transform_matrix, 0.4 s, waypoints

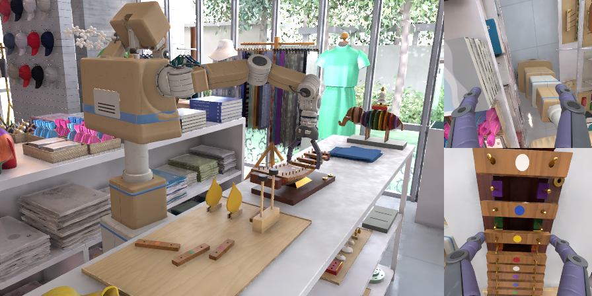R 391 -572 87, -10 0 -100, 5 -100 0, 108, tips 0 -64 146, 0 61 147. L 332 239 255, 0 0 -100, 0 -100 0, 126, tips 0 75 146, 0 -74 147. Base. Camera -824 -1276 498, 70 66 -25, 69 -73 1
right matrix: 0.994 0.054 -0.099 0.391 0.054 -0.999 -0.003 -0.572 -0.099 -0.003 -0.995 0.087; gripper: 0.108; thumb: 0.000 -0.064 0.146; index: 0.000 0.061 0.147
left matrix: 1.000 0.001 -0.001 0.332 0.001 -1.000 0.000 0.239 -0.001 0.000 -1.000 0.255; gripper: 0.126; thumb: 0.000 0.075 0.146; index: 0.000 -0.074 0.147
base: 0.000 0.000 0.000

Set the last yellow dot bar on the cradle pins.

right matrix: 0.994 0.054 -0.099 0.392 0.054 -0.999 -0.002 -0.572 -0.099 -0.003 -0.995 0.091; gripper: 0.115; thumb: 0.000 -0.068 0.146; index: 0.000 0.066 0.146
left matrix: 1.000 0.001 -0.001 0.332 0.001 -1.000 0.000 0.240 -0.001 0.000 -1.000 0.255
